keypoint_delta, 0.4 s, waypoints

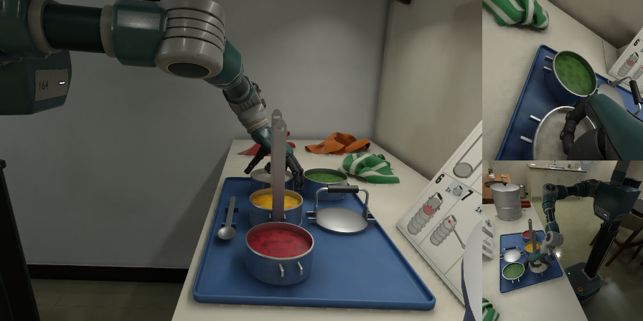R 82 284 754, -13 99 5, 93 14 -34, 84, tips 16 -25 118, 19 31 85, 4 118 124, -13 115 118, -18 33 81. Camera 325, 0 30 95, 100 1 0

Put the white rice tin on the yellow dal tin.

R500500500521503492479497508t498518506i500500500m500488503r500488504l501500501
